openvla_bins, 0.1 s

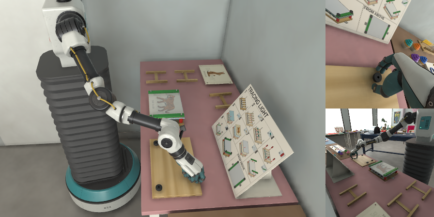R 120 284 1052, -1 78 62, 90 28 -34, 36, tips 15 22 124, 24 72 125, 6 72 125, -9 40 66, -21 39 60. Base. Camera 906, 1 -78 -62

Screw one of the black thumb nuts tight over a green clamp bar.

128 128 128 128 128 128 68 128 128 128 128 128 128 128 128 128 128 128 128 128 128 128 128 128 128
